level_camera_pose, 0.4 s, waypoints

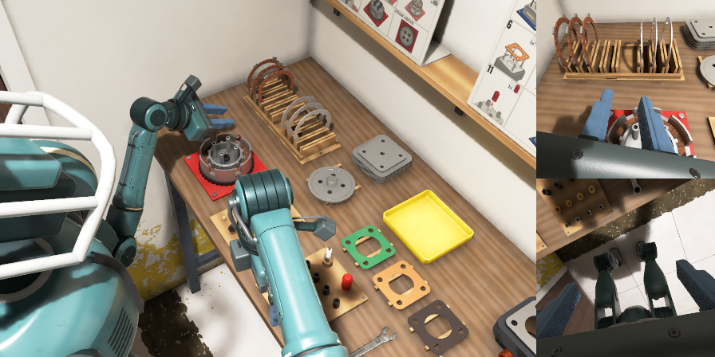R -9 759 454, 0 100 0, 32 0 -95, 110. L -106 911 992, 70 51 51, 45 25 -86, 30. Base. Camera 1047, 0 75 66, 100 0 0
R498690363500600500532500405110 L474728498570551551545525414030 B500500500

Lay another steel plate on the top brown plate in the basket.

R498690364 L488717493560549564528561426030
